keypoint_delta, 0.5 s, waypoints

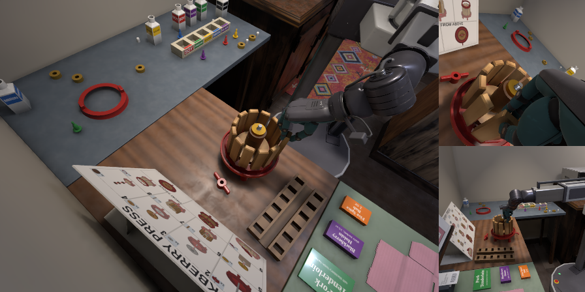R 233 450 324, -1 100 -1, -91 -1 41, 8, tips 15 35 122, 23 59 122, 7 57 123, -8 29 72, -16 30 63. Base. Camera 641, 9 85 53, 99 -10 0

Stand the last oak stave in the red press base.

R491503499494500509507500500t503523490i499491497m499487494r500500499l501501500 B500500500
